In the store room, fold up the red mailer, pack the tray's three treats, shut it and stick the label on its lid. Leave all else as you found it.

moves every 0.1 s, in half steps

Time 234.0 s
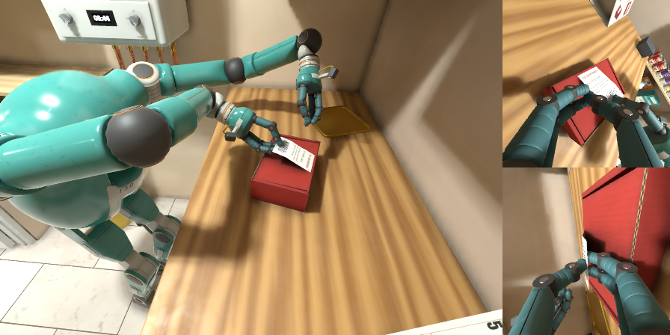C542 R520596386586542472460591513000t500494644i512505646m488506646e459553331 L543585402498567426429447454000t500505644i512497646m488496646e487580481

hold
hold
L491510467
L483520432
L477524415i500501500
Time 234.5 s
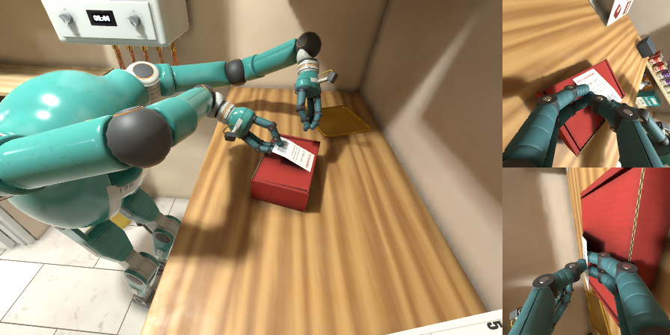C542 R519596387586542472460591513000t500494644i512505646m488506646e459553331 L541587395498567426429447454000t500505644i512497646m488496646e488581478

L478524419
L481534433
L487542450
L492540473
L498534490
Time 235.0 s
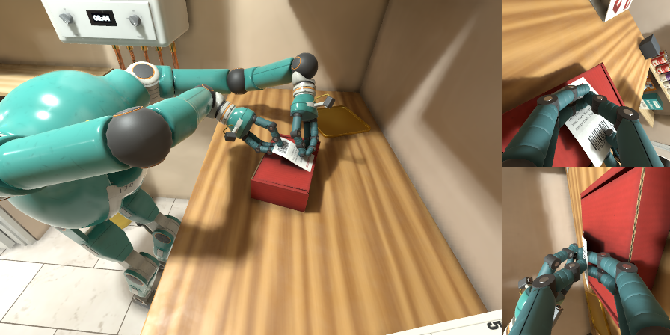C542 R520596386586542472460591513000t500494644i512505646m488506646e459553331 L537596379498567426429447454000t500505644i512497646m488496646e490587472

L500530500
L498528500
L498520500
hold
hold
